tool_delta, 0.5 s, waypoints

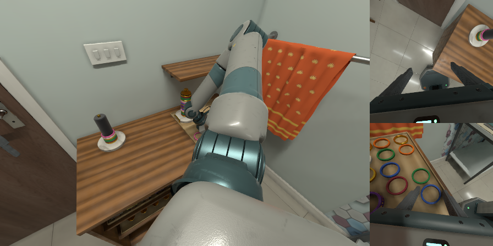R 198 580 520, 64 77 -5, -7 0 -100, 76. L -492 299 156, 0 100 0, 40 0 92, 128. Base. Head -66 41. Camera 605, 0 66 75, 100 0 0

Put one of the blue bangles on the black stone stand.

R512499475500500500484 L501500500500500500500 B500500500
